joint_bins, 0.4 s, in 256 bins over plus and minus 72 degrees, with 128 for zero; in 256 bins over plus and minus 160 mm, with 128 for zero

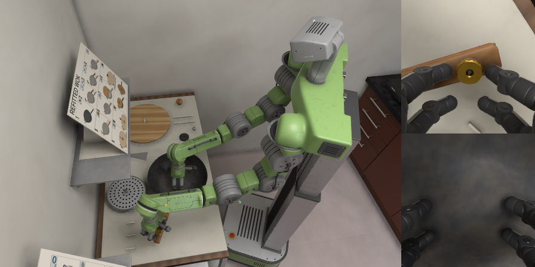R joints -40 24 39 23 32 -102 -34, 491 150 30, 1 1 -100, -28 96 1, 70, tips 18 -43 146, 18 43 146, -18 43 146, -18 -43 146. L joints 32 3 62 35 44 -125 -93, 491 449 103, 0 -1 -100, 27 96 -1, 31, tips 18 24 147, 18 -24 147, -18 -19 145, -18 18 145. Torso joints 776. Base. Camera 200 825 1327, 16 -61 -78, -96 -29 2

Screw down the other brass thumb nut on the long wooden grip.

128 128 128 128 128 128 128 151 128 128 128 128 128 128 128 129 127 128 127 128 131 129 136 113 123 136 205 59 128 127 127 128 128 128 128 128 129 128 129 129 128 128 128 128
